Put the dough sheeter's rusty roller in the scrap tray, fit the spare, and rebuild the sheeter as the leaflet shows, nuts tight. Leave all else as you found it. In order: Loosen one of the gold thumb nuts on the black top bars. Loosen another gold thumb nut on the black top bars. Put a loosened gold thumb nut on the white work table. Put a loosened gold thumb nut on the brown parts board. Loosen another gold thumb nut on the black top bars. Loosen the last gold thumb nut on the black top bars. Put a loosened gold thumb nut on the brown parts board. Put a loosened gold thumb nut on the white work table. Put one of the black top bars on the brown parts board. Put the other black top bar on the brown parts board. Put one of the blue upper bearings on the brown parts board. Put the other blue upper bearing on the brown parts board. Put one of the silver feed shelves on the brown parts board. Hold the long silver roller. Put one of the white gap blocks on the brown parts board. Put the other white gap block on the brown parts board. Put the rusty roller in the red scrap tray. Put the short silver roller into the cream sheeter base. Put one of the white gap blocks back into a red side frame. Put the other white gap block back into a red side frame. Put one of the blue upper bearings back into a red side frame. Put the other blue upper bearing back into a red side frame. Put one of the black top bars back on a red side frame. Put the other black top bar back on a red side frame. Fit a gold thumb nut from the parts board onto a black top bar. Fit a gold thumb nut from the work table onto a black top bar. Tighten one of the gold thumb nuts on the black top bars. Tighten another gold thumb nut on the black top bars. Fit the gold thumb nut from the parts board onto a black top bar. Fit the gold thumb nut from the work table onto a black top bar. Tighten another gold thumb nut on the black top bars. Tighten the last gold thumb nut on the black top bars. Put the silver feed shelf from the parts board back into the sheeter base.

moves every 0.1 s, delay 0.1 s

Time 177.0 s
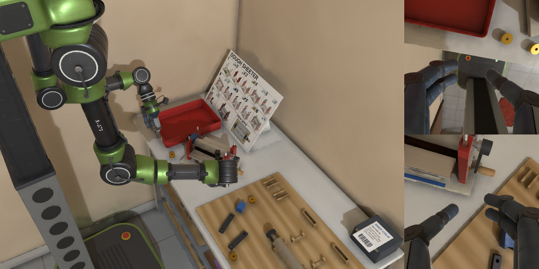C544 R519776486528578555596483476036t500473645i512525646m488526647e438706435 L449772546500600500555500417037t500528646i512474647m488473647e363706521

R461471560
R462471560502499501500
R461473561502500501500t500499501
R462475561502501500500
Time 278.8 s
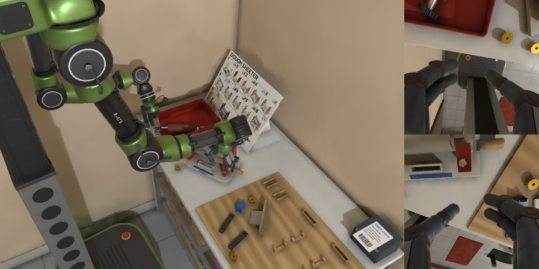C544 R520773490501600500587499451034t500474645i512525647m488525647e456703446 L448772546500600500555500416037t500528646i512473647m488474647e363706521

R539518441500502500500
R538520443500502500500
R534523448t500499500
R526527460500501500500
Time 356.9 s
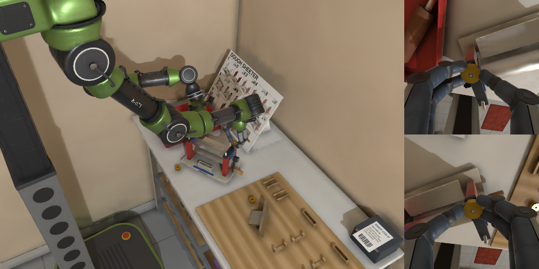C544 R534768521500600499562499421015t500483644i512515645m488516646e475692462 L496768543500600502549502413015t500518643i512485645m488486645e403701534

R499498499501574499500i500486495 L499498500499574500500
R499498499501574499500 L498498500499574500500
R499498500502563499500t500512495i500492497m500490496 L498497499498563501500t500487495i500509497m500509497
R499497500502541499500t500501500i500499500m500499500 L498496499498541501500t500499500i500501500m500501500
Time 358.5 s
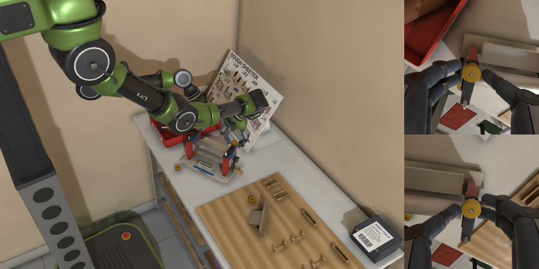C544 R534768520501600500597499478028t500477645i512522647m488522647e482686468 L496768543498600500593502463024t500521646i512479646m488480646e397703532

R497500499t500504500m500496500 L500500499500479498500i500504500m500504500
R499500499500493501500t500503501i500497501m500496501 L499500499500493499500t500501501i500504501m500504501
R499500499500505500500t500504499i500497499m500497499 L499500499501505499500t500501500i500504500m500504500
R499499500500525500500t500513495i500490496m500489496 L499500499501525500500t500493498i500504499m500504499
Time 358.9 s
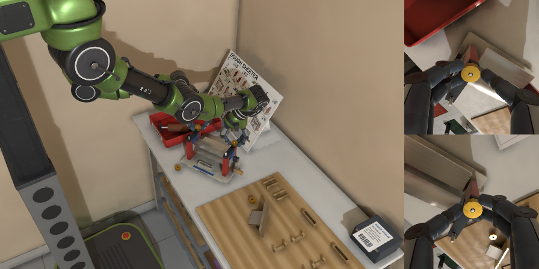C544 R533768520500600500600500504020t500481646i512517647m488518647e486680473 L497768543500600500599500489022t500522646i512482647m488483647e394704530

R499500500500545500500t500521490i500484493m500483493 L499500500500545500500t500483494i500511496m500511496
R499499500500560500500t500519491i500487495m500485494 L499500499500560500500t500475489i500517493m500517493
R500499500500568500500t500519492i500487495m500484494 L499499499499568500500t500478489m500515493
R499498500500572500500t500519492m500484494 L499499499499572499500t500479491m500515494
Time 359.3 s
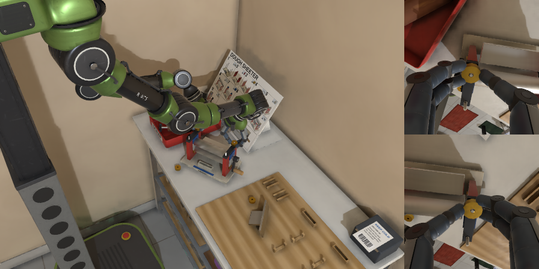C544 R533768520500600500591499458016t500483644i512514645m488517646e482686468 L496768543499600501583501445015t500518644i512484646m488486646e397703532

R499498500501573500500t500520491i500487495m500483494 L499498499499573500500t500481492m500514495
R499498500501573500500 L498498500498573500500
R499498500501573500500 L498498500498573500500
R499498500501574499500 L498498500498574500500i500514495
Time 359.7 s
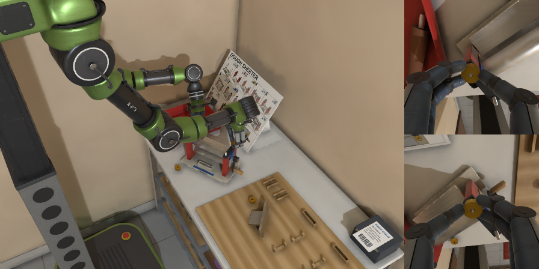C544 R534768521500600498534499406015t500483644i512514645m488517646e470696459 L496768543500600501518501402015t500517644i512484646m488486646e409699536

R499498500502570499500t500514495i500490497m500488496 L498498500499570501500t500486495i500510497m500510496
R499497500502550498500t500505498i500497499m500496499 L498497499499550501500t500495499i500504499m500504499
R499497500502524499500t500499500i500501500m500501500 L499496499499524501500t500501500i500499500m500499500
R498497500501489499500t500498500i500502500m500502500 L499497499500489501500t500502500i500498500m500498500
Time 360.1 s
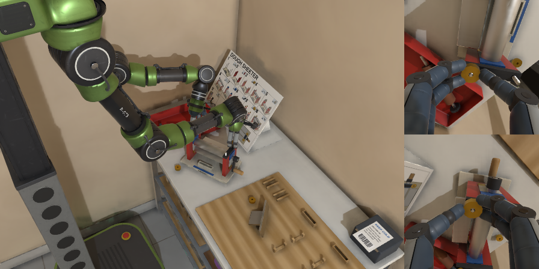C544 R534768520499600499466499406017t500482644i512515646m488517647e459701453 L496768543501600500452501412016t500518645i512484646m488485646e421692538

R497497500500460500500t500497500i500504500m500503500 L500497499500460500500t500503500i500497500m500497500
R498498500500440499500t500496500i500504500m500504500 L499498499500440500500t500504500i500497500m500496500
R498498500501431500500t500492500i500509500m500507500 L499498500500430500500t500508500i500492500m500490500
R499498501501427500500t500491501m500506500 L499499500499427500500
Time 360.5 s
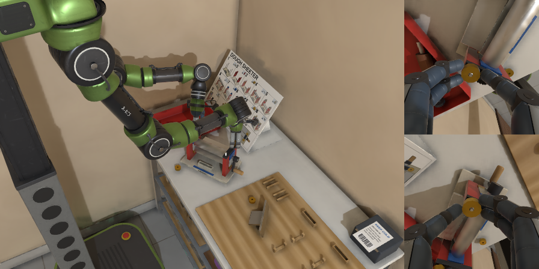C544 R534768520500600499506499400025t500478645i512519646m488521647e462700454 L496767543500600501491501400024t500522645i512480646m488481646e417694538

R499498501501426501500t500495501 L499499500499427500500t500504500m500494500
R499498501501426501500t500499501 L499499499499427499500
R498498500501427501500t500504500i500497501m500495500 L499499499500427499500t500497500i500504500m500504500
R498498499500429501500t500512500i500490501 L499499499500429498500t500490500i500510500m500511500
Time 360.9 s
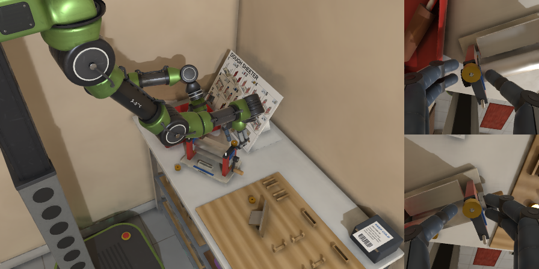C544 R534768520501600500577499436037t500472646i512526646m488526647e475692462 L496768543498600500566501425036t500527645i512474646m488474646e404701535

R498498499500433501500m500495500 L499499500500432498500t500494499i500505499m500505499
R497498499500450501500t500505500i500494500m500495500 L500499499500450498500t500498501i500503500m500503500
Rt500500499i500497500m500495500 L501500499t500499500i500501500m500502500
R498500499t500503499i500498499m500499500 Lt500488496i500509497m500510497
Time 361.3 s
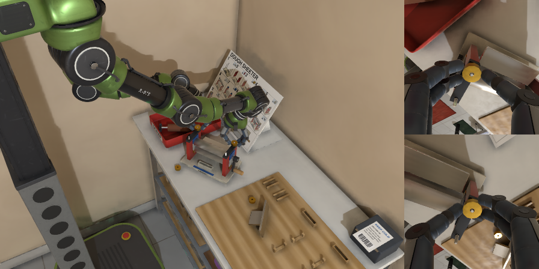C544 R533768520501600501600499499021t500480646i512517647m488519647e485682471 L496768543499600499599501484024t500522645i512481646m488480646e395704531

R499500499499499501500t500508498i500494498m500497499 L499500499501499499500t500478491i500517494m500517494
R499500499499517500500t500512497i500492497m500495498 L498500499501517500500t500475488i500519492m500520492
R499499500499537500500t500513495i500490496m500492497 L498500499501537500500t500477489i500518493
R499499499500540500500t500514494i500489496m500491496 L499499499500540500500i500518493
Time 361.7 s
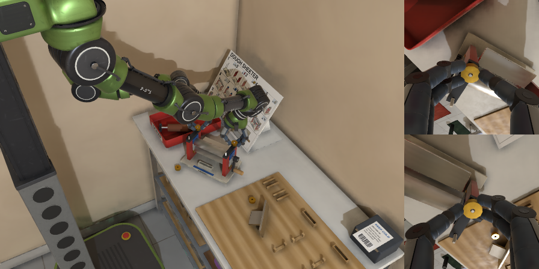C544 R533768520500600500600500496018t500482645i512516646m488518646e486680473 L497768543500600500598500480016t500518644i512484645m488485645e394704530

R499498499501529500500t500514494m500490496 L499499499500529499500t500477489i500519493
R499498499t500514495m500489496 Lm500515493
Rt500515494i500490496m500488496
hold
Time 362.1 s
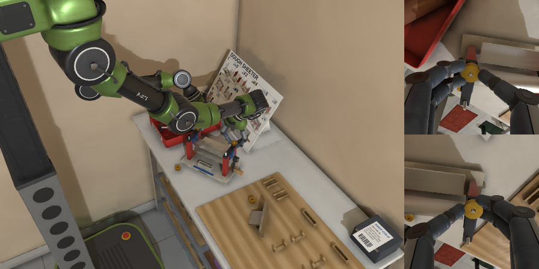C544 R533768521500600500594500466016t500483645i512514646m488518646e482686468 L497768543500600501588500452015t500517643i512484645m488486645e397703532

hold
R499498499500523500500 L499499500500522500500
R500498499500541500500 L499499500500541500500
R499498499500540500500 L499499500499540500500
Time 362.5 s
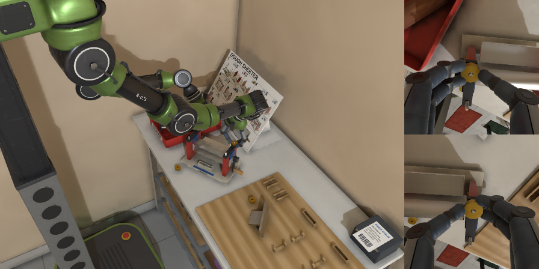C544 R533768521500600500590500456016t500483645i512514646m488518646e481686467 L496768543500600501582501443015t500517643i512484645m488486645e397703532

R499498498500526500500 L499499500499526500500
hold
hold
Rt500514495i500492497m500488496
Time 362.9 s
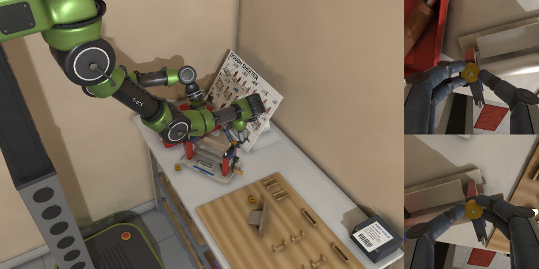C544 R534768521500600500575500433015t500483645i512513646m488518646e476691463 L496768543500600500563500422014t500517643i512484646m488487645e402701534

hold
R499499498500514500500 L499499500500513500500t500478490i500520492m500515494
R499499498500535500500 L499499500500534500500
R499498498500543500500t500513495m500489496 L499499500500542499500
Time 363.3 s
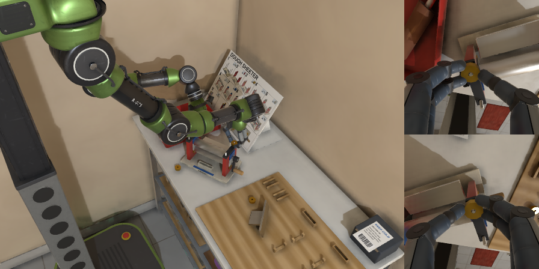C544 R534768521500600500570500429015t500483645i512513646m488518646e476692462 L496768543499600500557501418014t500517643i512484645m488487645e403701534

R498498499500534500500i500493498 L499498500499533499500
Rt500513495i500494498 L500498500
Rt500512496i500496499
Rt500511496i500498499 Li500520491m500513495
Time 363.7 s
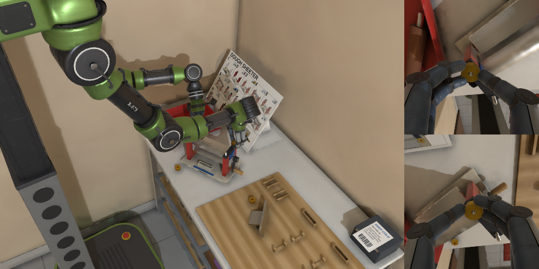C544 R534768521500600500543500410014t500484645i512511645m488519646e470695458 L496768543500600500528500404014t500517643i512484646m488487645e408699536

Rt500510496
R496499498t500509497i500499499m500490497 L500498500500505500500
Rt500508497 L500499500501524500500t500479491
L500499500501541499500
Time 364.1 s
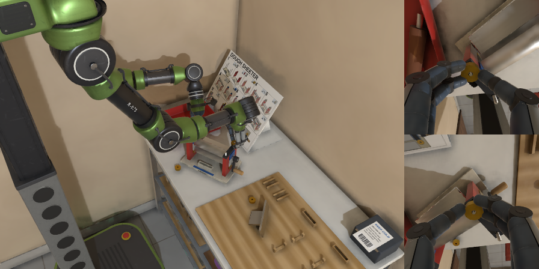C544 R534768521501600500542500409015t500484645i512511646m488519646e470696458 L496768543500600500525500403014t500517643i512484646m488487645e409699537

R496499498500501501500i500500499 L500498500500540499500
hold
Lt500479491i500519492m500511496
hold
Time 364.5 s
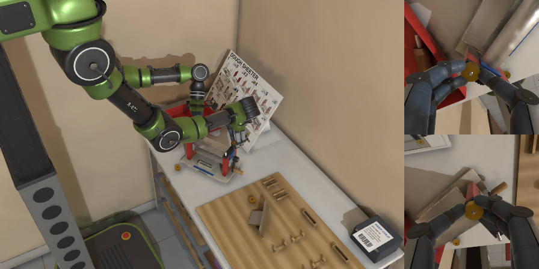C544 R534768521500600500541500409015t500484645i512512645m488519646e470696458 L496768543500600500490500401014t500517644i512484646m488488645e415696538

Rt500509497i500498500m500488496 L501498499500503500500
Rt500510497
Lt500480491m500509496
hold
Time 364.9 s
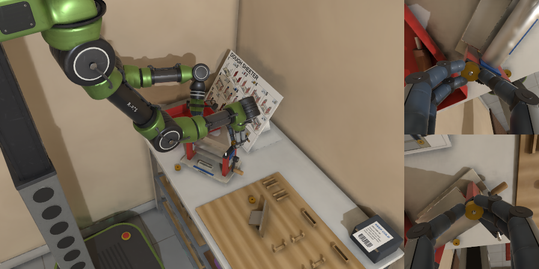C544 R534768521500600500541500409015t500484645i512511646m488519646e470696458 L496768543499600500488500401014t500517644i512483646m488488645e416695538

Rt500508497i500499499m500491497 L501499500500513499500
Rt500506498i500501500m500492498 L501499500500535499500
Rt500505498m500493498 L501499499500543499500
Rm500493498 L502498499500534500500t500479491i500522491
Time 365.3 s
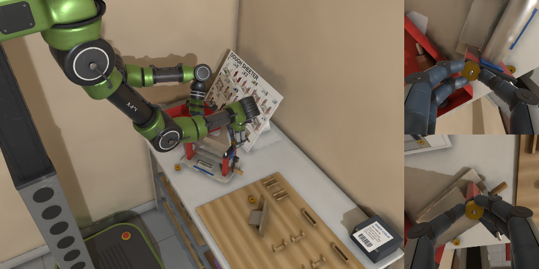C544 R534768521501600500541500409015t500484645i512512646m488520647e470696458 L495768543500600500469500405013t500517643i512483646m488491644e418694538

Rt500504499i500501500m500493498 Lm500504499
R496499497m500492497 Lt500481492m500502500
Rm500490497 Lm500501500
Lt500482493m500499500
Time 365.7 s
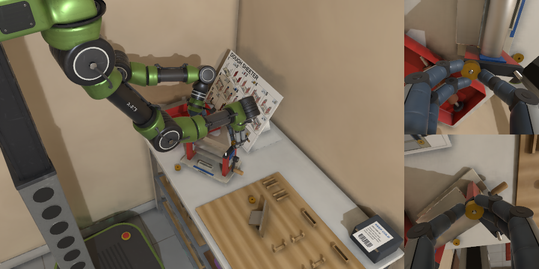C544 R534768521500600500541500409016t500484645i512512646m488520647e470696458 L495768544499600500450500413011t500516643i512482646m488493644e422691538

R496499498500504501500m500492497 Lt500484494i500521491m500498500
R496500498500523500500m500494498
R496500498500541500500 Lt500485494i500520492m500497501
R496499498501539500500t500504499i500502501m500493498
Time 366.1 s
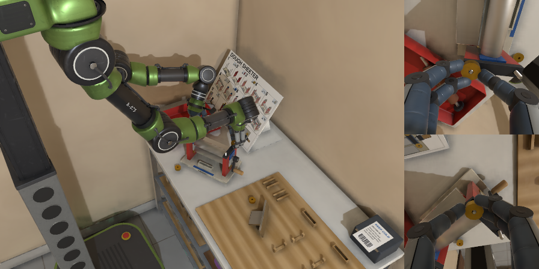C544 R534768521501600500531499405015t500484645i512512646m488520647e469696458 L495768544499600500450500414012t500517644i512482646m488493644e422691538

R495499498501526501500m500493498
Ri500504501m500493498 Lm500497501
Rt500503499i500505501m500493498
Rt500502499m500494499
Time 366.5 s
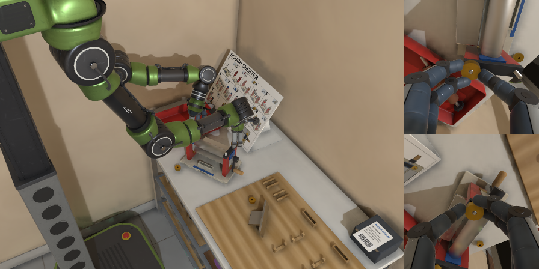C544 R535768521501600500503500400015t500484645i512511646m488522647e464699455 L495768544499600501450500414012t500517644i512482646m488493644e422691538

Rm500495499
Rt500501500i500499500m500498500 L503498497499501499500t500493498i500511497m500498501
R498500499500500501500t500501500i500496499m500502500 Lt500501500i500501500m500501500
R498500499500499501500t500499500i500498499m500504500 L504498497499500499500t500502500i500499500m500499500
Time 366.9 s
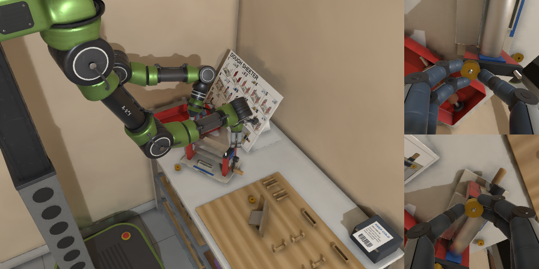C544 R534768521500600500502500400019t500483646i512516647m488520647e463699455 L495768544499600500450500414013t500517644i512481646m488492644e423691538

Rt500498500i500500499m500505500 L503498497500500499500t500503500i500498500m500497500
R498495499t500496500i500501499m500505500 L503494497t500503500i500497500m500495500
R498485499t500491500i500509500m500508500 L503486497t500509501i500493500m500484502
R500477494501500500500t500490500i500513500m500507500 L503481496500497499500i500492500m500478502
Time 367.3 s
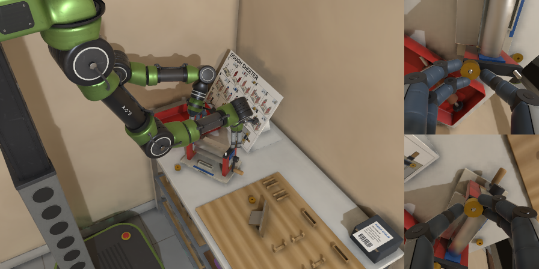C544 R534767521500600500503500400025t500480646i512518647m488525647e464699455 L495768543499600500450500413019t500520644i512478647m488491644e422691539

R504474486502500500500i500513500m500503500 L502479494500489499500t500507501i500495500m500477502
R509483473502500500500t500497500i500506500m500499500 L496485491501482500500m500489501
R513497460502499500500i500501500 L493487487501477500500m500498501
R516512452i500498500 L489490483501475499500m500503500
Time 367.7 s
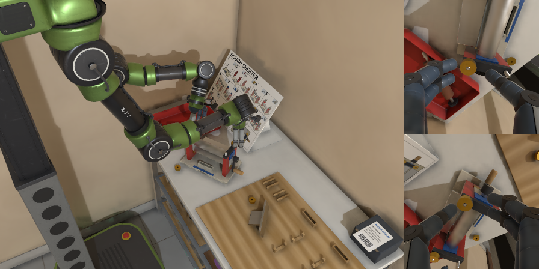C544 R536761516500600502503502400041t500471646i512530647m488529647e462700453 L496762542500600501461501408040t500528645i512472647m488469646e420693538

R518522447 L487493480501475499500
R518529446500499500500 L485497479501475500500i500501500
R517534446 L484501479500475500500m500501500
R516536447499499500500i500499500m500499500 L483505481500474500500
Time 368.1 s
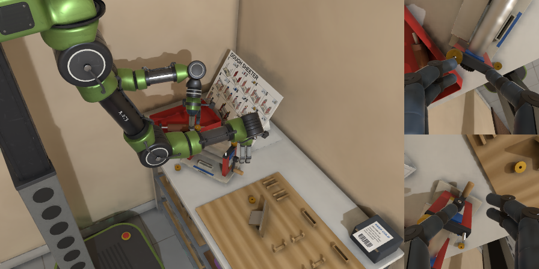C544 R542768499500600503505503400040t500471646i512528647m488528647e463701447 L492760535500600502488502401039t500528645i512472647m488472646e410698534

R515537448499499499500 L482508483500474500500
R515537449499498499500 L481511486500474500500
R514538451498498499500 L481515487500474499500
R511537459 L482519489500474499500
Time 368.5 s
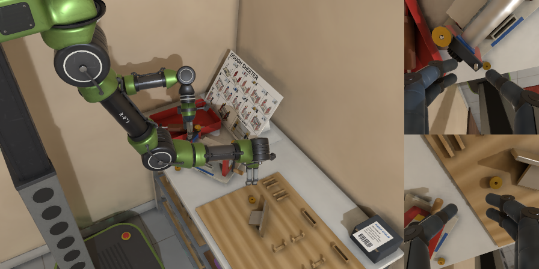C544 R547780482500600502506502400039t500471646i512527647m488528647e467700443 L487763530499600502517502402039t500528645i512473647m488472646e400702531

R508535471498499500500 L483522491500475499500
R504527483 L483524492500475500500
R501516493 L484525492500475500500
L485527492500474500500
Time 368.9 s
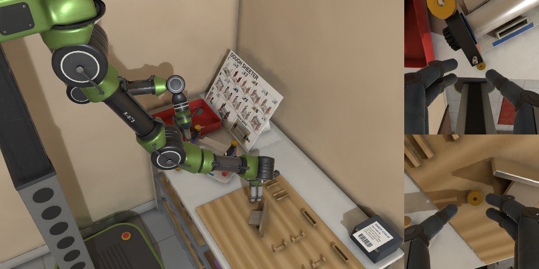C544 R550791473499600501507501400039t500471646i512527647m488527647e475696442 L482770527499600502544503410039t500528645i512473647m488472646e390705529

L486528491500474499500
L487529489500474499500
L489529488500475499500
L492527486500475499500
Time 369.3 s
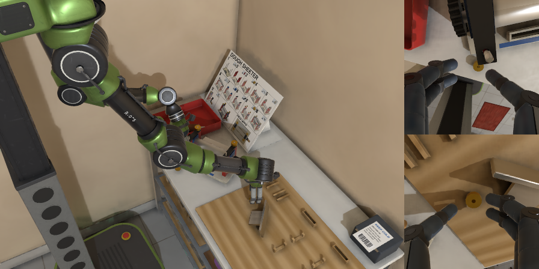C544 R550792473500600500507500400039t500471646i512527647m488527647e476696442 L478779524498600502568503427039t500528645i512473647m488472646e383706527

R499499500 L493526485499475498500
L494524485499475498500
L495522486499474498500
L496520489500476498500
